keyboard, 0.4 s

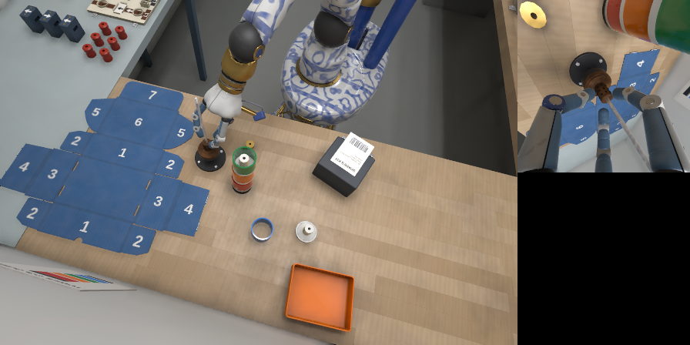R -92 612 362, -36 87 -35, -61 -50 -62, 31, tips 0 -23 147, 20 12 147, -21 12 147. Base. Camera 718, 5 92 39, 100 -5 0

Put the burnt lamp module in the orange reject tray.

> a6 f14 s6 x26 thumb 0 4 -1 index -3 -1 -1 middle 1 -1 -1
